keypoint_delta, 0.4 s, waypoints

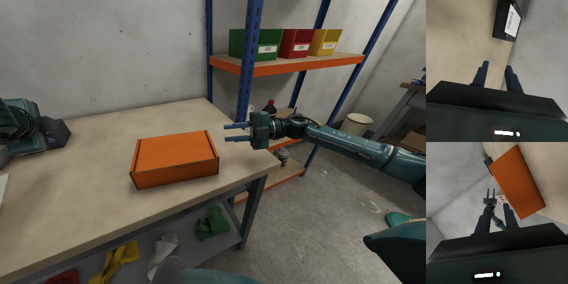R 47 258 394, -99 10 -2, 10 94 -33, 28. L -452 220 340, -49 56 67, -22 -82 52, 36. Base. Camera 1214, 0 60 80, 100 0 0

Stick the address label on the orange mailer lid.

R500500500 L382539520475464494471473508 B500500500
